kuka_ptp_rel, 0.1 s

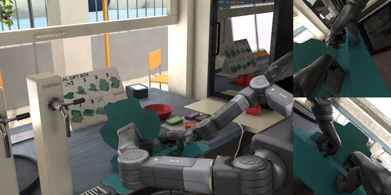R joints 101 27 -118 108 25 -58 101, 545 -38 44, 38 8 -92, 90 20 38, 23, tips 19 21 105, 16 74 108, 6 44 75, -10 40 66, -21 39 59. L joints 82 27 -87 67 110 -49 -41, 580 53 16, 5 -11 -99, -34 93 -12, 0, tips 21 -44 80, 17 -48 125, 6 -43 75, -10 -40 66, -22 -39 60. Torso joints 378. Base. Camera -379 930 729, 70 -64 -31, -68 -73 -2

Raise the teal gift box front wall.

R: PTP_REL {A1 1.18, A2 0.81, A3 0.53, A4 2.71, A5 0.89, A6 -1.73, A7 -0.10}
R: GRIP(24.7)
L: PTP_REL {A1 0.06, A2 0.13, A3 -0.06, A4 0.31, A5 -0.10, A6 0.10, A7 0.21}
L: SET_index({index_x 0.0, index_y 1.1, index_z -0.1})
